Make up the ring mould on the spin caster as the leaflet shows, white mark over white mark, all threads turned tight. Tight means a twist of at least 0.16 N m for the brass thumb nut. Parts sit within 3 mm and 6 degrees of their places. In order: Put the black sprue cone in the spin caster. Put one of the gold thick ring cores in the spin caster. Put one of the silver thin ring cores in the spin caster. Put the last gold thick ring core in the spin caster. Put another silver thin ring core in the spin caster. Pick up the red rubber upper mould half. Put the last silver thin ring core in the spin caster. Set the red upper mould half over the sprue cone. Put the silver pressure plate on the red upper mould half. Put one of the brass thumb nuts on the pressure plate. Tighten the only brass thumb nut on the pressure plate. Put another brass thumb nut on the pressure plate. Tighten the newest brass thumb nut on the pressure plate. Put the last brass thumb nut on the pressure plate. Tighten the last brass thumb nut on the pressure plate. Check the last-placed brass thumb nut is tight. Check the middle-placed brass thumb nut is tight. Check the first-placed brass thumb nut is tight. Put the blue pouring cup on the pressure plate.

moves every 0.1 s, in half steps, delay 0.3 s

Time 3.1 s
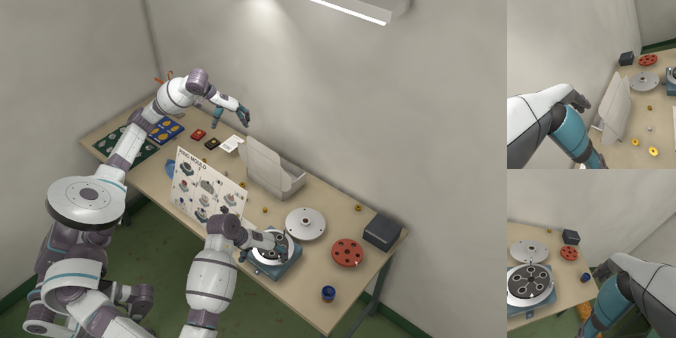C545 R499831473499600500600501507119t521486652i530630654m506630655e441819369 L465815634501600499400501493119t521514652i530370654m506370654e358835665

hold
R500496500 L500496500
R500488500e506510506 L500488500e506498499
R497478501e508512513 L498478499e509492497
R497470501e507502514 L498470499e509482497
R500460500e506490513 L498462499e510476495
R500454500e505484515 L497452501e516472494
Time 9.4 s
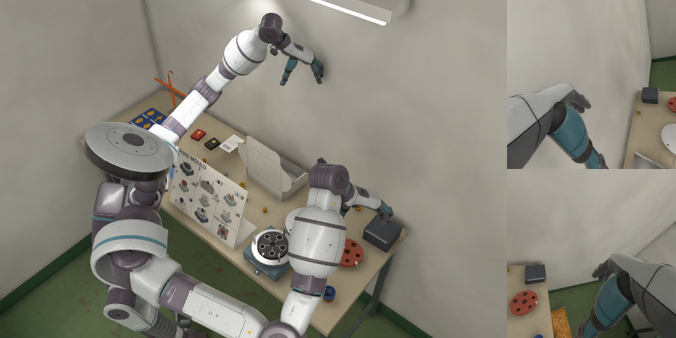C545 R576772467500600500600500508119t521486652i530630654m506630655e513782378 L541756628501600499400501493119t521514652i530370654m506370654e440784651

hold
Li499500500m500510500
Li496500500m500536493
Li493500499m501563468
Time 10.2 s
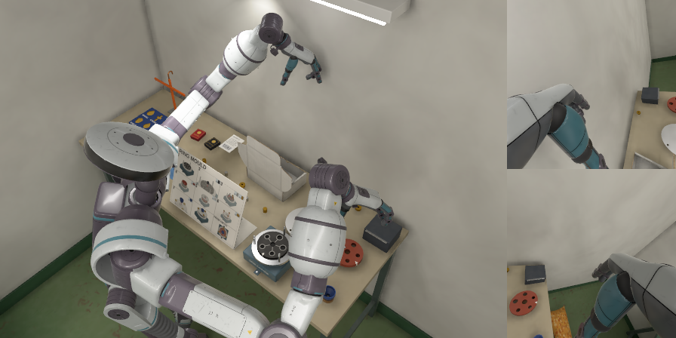C545 R575771467500600500600500508119t521486652i530630654m506630655e513782378 L541755628501600499400501492091t521514652i523371653m507435621e440784651

hold
hold
hold
hold
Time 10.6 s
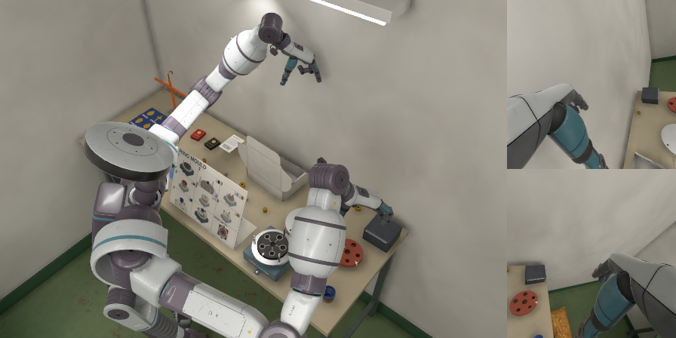C545 R575771467500600500600500508119t521486652i530630654m506630655e513782378 L541755628501600499400501492086t522514652i521371653m509445593e440784651

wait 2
L488516500502494501500t500499500i500505501e468492513
L473532501504486501500t500496501i500511502e431484525
L453550505504480501500t500493501i500513501e405484529
L438562507504474501500t500491501i500512501
L429572506506470502500t500490500i500510500
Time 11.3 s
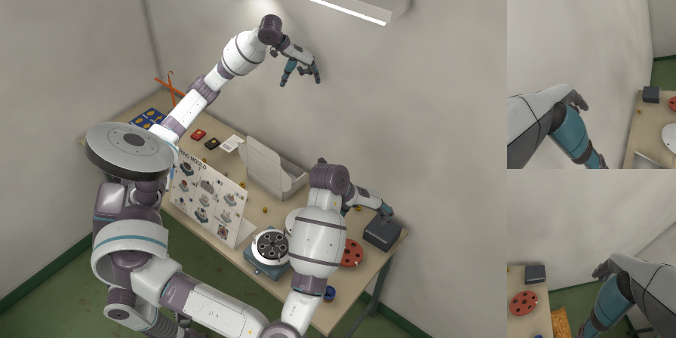C545 R576772467500600500600500508119t521486652i530630654m506630655e513782378 L539759628500600501401500488081t522512652i521377654m509445593e434782653

L427576505508468503500t500490500i500510500
L427576505508466503500t500490500i500510500
L429578506506466502500t500490500i500511500
L426578507505466503500t500489500i500511500
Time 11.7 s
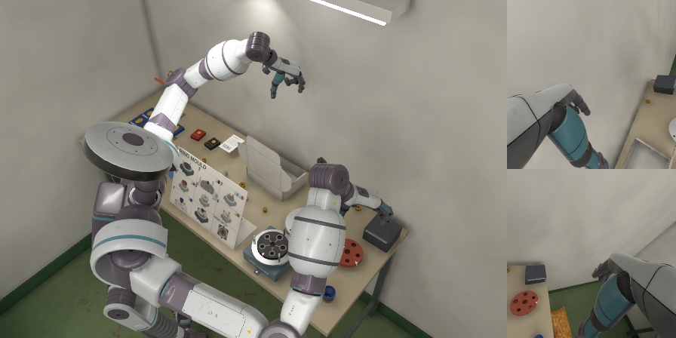C545 R575771467500600500600500508119t521486652i530630654m506630655e513782378 L524774630498600506406501466060t522499653i521392654m509445593e408775658

L426578507507468504500t499489500i500511500
L428578508506468506500t500489500i501510500
L430578509504466505500t500489500i501505500
L430578509506466506500t500490500i500504500
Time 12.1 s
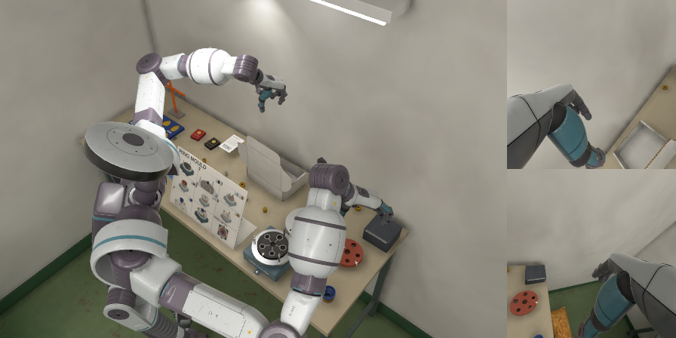C545 R575771467500600500600500508119t521486652i530630654m506630655e513782378 L508791631494599511417501444040t522486653i521406655m509445593e384755657

L429576506506468506500t500490500i500504500
L429576506506468506500t500499500i500504500
L428578508505466508500t501488498i502516497m500500497
L428580508505466508500t500499500i500501500m499500500
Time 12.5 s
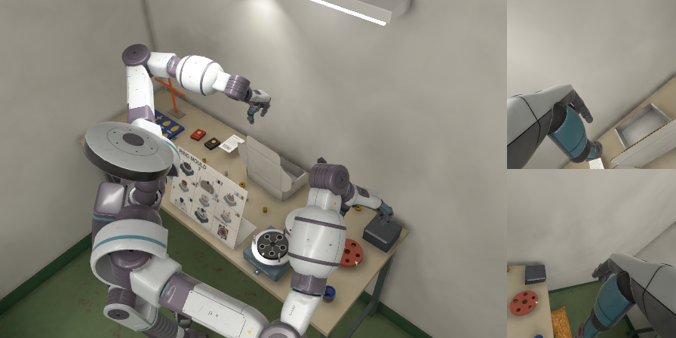C545 R575771467500600500600500508119t521486652i530630654m506630655e513782378 L493808633487599512434501425024t521473653i522413655m509445593e375745653

L430580509503468509500t500499500i500499500m500500501
L430578509503468509500t499502501i499493502m500500502
L431578507503466509500
L429578506503466509500
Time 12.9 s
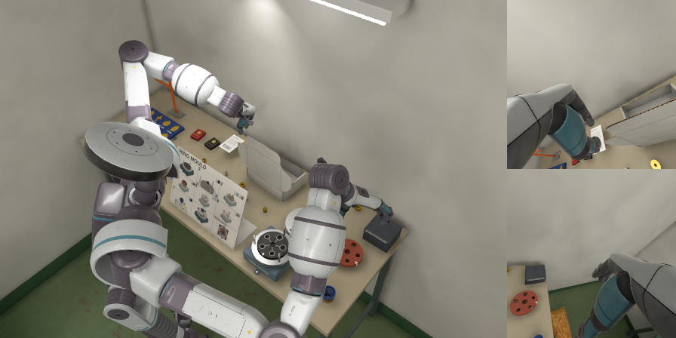C545 R575771467500600500600500508119t521486652i530630654m506630655e513782378 L477826635480597510455500411017t522469653i523419654m508445592e374740652

L430580509503466509500
L430580509503468509500
L430580509501468510500
L429578511501466510500
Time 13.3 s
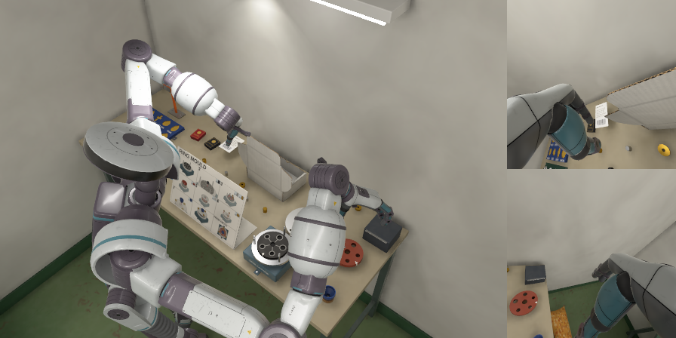C545 R575771467500600500600500508119t521486652i530630654m506630655e513782378 L461843636472596506479500402018t521469653i523415655m509445593e376741652

L429578511501466510500
L431580510501468510500
L431580510499468509500
L434578510500470507500
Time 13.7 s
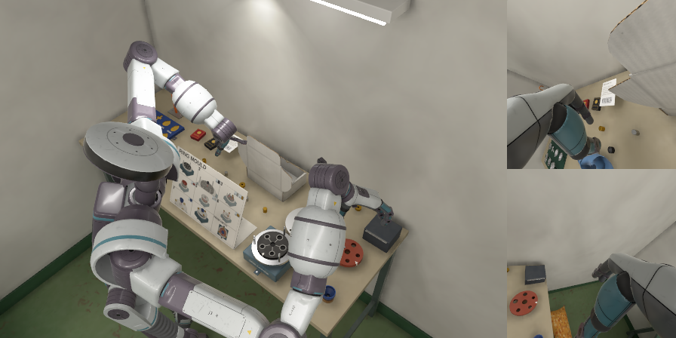C545 R575771467500600500600500508119t521486652i530630654m506630655e513782378 L445860638465594498504500400018t521469653i523415655m509445593e380744654

L442574508500474507500
L455566507498480506500
L468556505499484504500
L482542502
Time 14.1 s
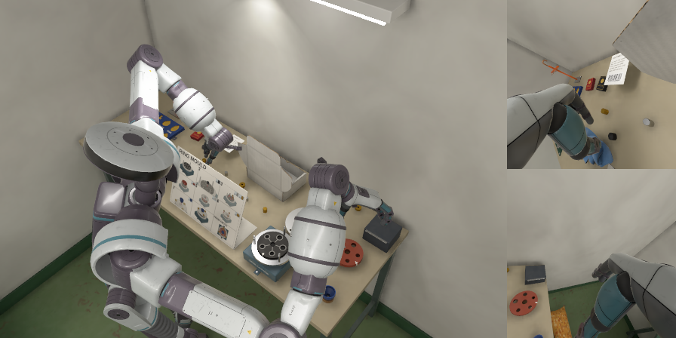C545 R575771467500600500600500508119t521486652i530630654m506630655e513782378 L431877639461591490526500403018t521469653i523415655m509445593e383749656

L492530502500498500500
L497516501
hold
hold
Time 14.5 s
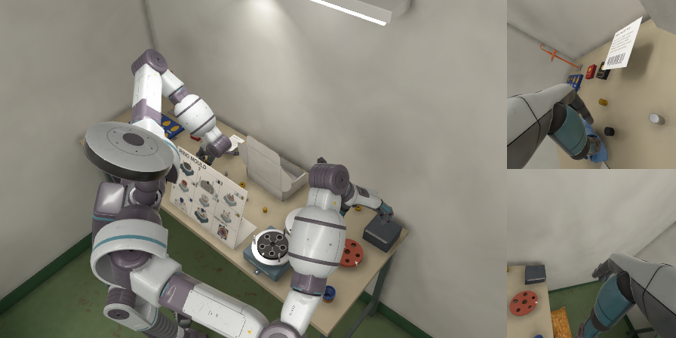C545 R575771467500600500600500508119t521486652i530630654m506630655e513782378 L426888640460591486533500406018t521469653i523415655m509445593e386754657

L505510503
L508524505500498500500
L507532504
L502530501
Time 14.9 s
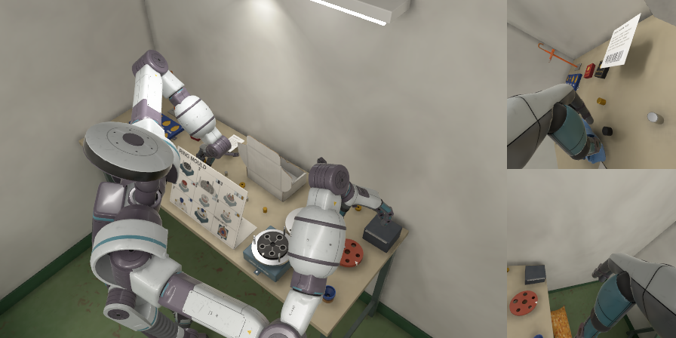C545 R575771467500600500600500508119t521486652i530630654m506630655e513782378 L426888640460591486533500406018t521469653i523415655m509445593e386756657

L498526499
L497518498
L497510498
hold
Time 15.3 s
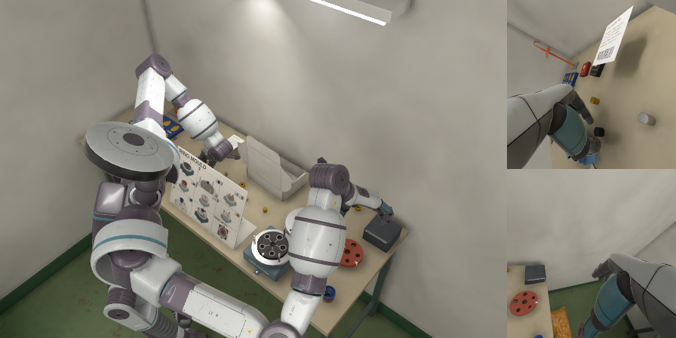C545 R575771467500600500600500508119t521486652i530630654m506630655e513782378 L427895641460590485534500406018t521469653i523415655m509445593e388761658

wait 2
L502502501
L501504503
L499506502503502499500
L500506500
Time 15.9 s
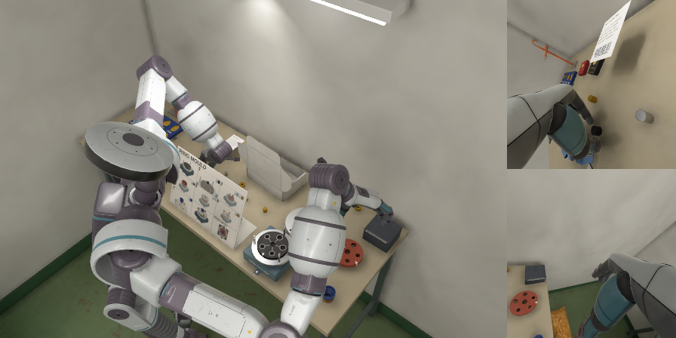C545 R575771467500600500600500508119t521486652i530630654m506630655e513782378 L426896641460591486534500406018t521469653i523415655m509445593e389762658

L500506500500500500500
L502504501
L500504500
L500506500
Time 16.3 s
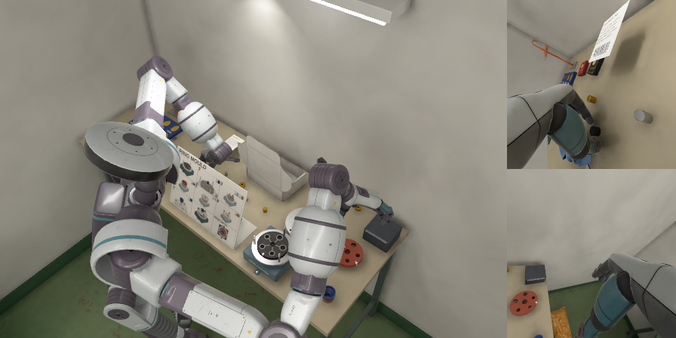C545 R575771467500600500600500508119t521486652i530630654m506630655e513782378 L427897641460591487533501406018t521469653i523415655m509445593e389763658

L500506500
L500500500
Lt501500500i500500499
hold
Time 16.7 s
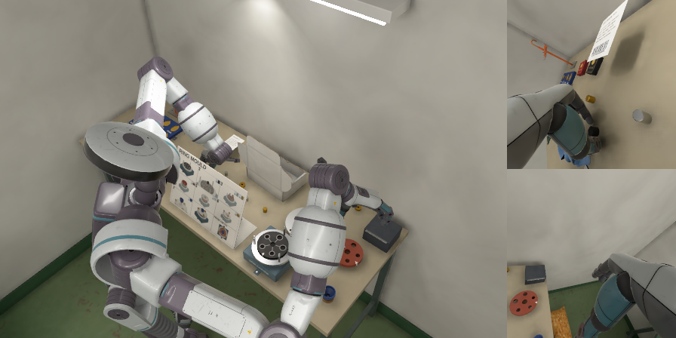C545 R575771467500600500600500508119t521486652i530630654m506630655e513782378 L427898641460591487533501406018t521469653i522416655m509445593e389764658

hold
Li500499500
hold
L501500498
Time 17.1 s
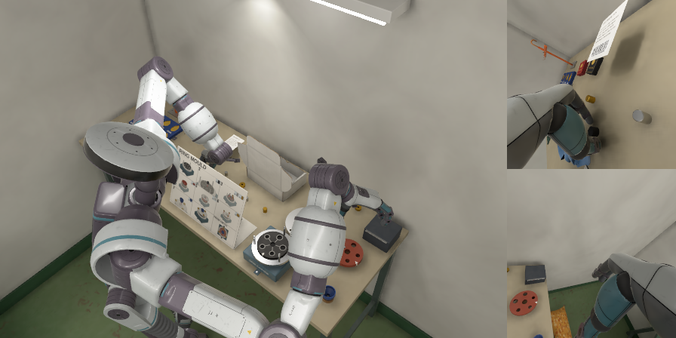C545 R575771467500600500600500508119t521486652i530630654m506630655e513782378 L427898641460591486533500406018t521469653i523416654m509445593e389763658

L501494498
L499490497t501499500
L499492497
Lt500499500
Lt499500500
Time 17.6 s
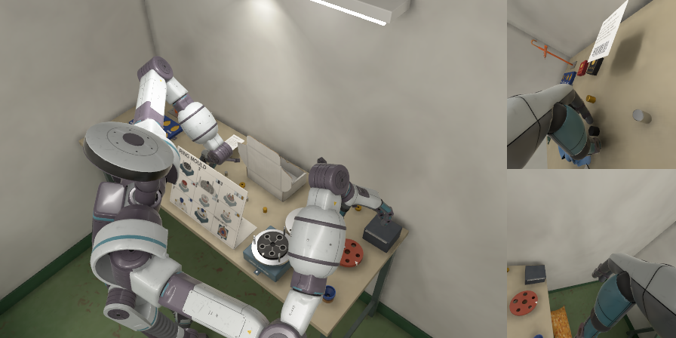C545 R575771467500600500600500508119t521486652i530630654m506630655e513782378 L427897641460591487533500406018t522469653i523415654m509445593e389763658

L499500502497500501500t500498500
Lt500495500i500503501
L500500500500500500500t500495500
Lt500495500i501505500
